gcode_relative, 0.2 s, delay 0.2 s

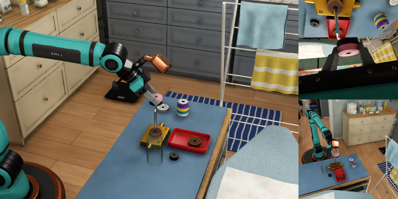R 740 -48 191, 64 4 -77, -7 100 -1, 45. Camera 759 -1250 937, -3 85 -53, 100 3 -1

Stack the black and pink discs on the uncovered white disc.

G91 G1 X3.3 Y40.4 Z-18.3 A0.0 B0.0 C0.0 S35.5
